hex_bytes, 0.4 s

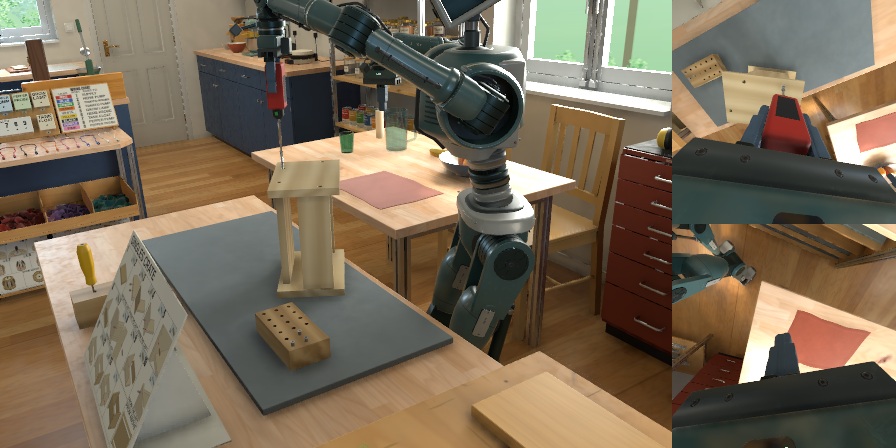R 130 387 1971, 0 100 0, -88 1 48, 0. L -162 235 1523, -3 100 0, 11 0 99, 42. Base. Camera 737, -2 37 93, 100 5 0

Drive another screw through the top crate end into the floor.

800800800800800800FFF7FD804868800800800B5B800800800
